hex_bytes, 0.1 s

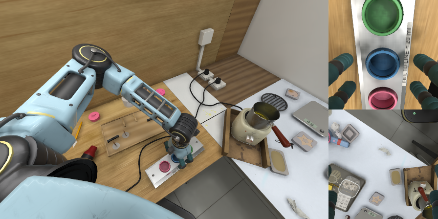R 465 159 -57, 0 100 0, -90 0 44, 112, tips 19 -66 131, 19 66 131, -19 66 131, -19 -66 131. L 53 564 204, -1 100 0, 58 0 -82, 66, tips 19 41 131, 19 -41 131, -19 -41 131, -19 41 131. Base. Head 26 51. Camera 629, 0 78 62, 100 0 0

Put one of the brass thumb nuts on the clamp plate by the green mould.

80080080080080080000080080080080080080080080080080080080081C7DA7B68008008008B180076380180089580080089580080076E7FF800800800800800
